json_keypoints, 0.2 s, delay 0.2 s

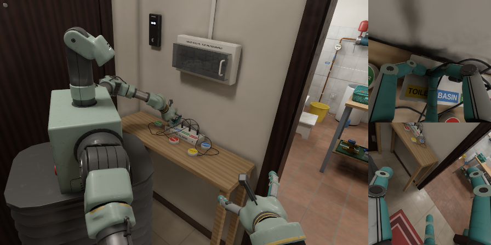R 371 -385 1134, 50 73 -46, 85 -52 8, 142, tips 0 -82 147, 71 41 147, -71 41 147. L 576 581 856, 62 19 -77, 77 -33 54, 7, tips 0 11 129, 13 -7 132, -8 3 129. Base. Camera -2 -707 1569, 40 80 -45, 91 -41 7
{"right": {"points": [311.6, -473.0, 1189.8, 302.6, -342.4, 1127.8, 440.0, -427.4, 1140.8], "thumb": [0.0, -81.8, 146.7], "index": [70.7, 40.8, 146.7], "middle": [-70.7, 40.8, 146.7]}, "left": {"points": [502.3, 558.9, 948.1, 586.6, 577.0, 863.5, 565.7, 585.9, 848.9], "thumb": [0.0, 10.7, 129.0], "index": [13.5, -7.2, 131.9], "middle": [-7.9, 3.0, 128.7]}, "base": [0.0, 0.0, 0.000]}

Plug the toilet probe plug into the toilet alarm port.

{"right": {"points": [313.7, -471.4, 1189.9, 304.5, -340.9, 1127.9, 442.0, -425.8, 1140.7]}, "left": {"points": [503.3, 558.9, 943.9, 588.6, 575.0, 859.4, 562.5, 585.7, 841.6], "thumb": [0.0, -5.8, 117.5], "index": [-14.0, 7.8, 105.9], "middle": [13.1, 9.0, 108.2]}}
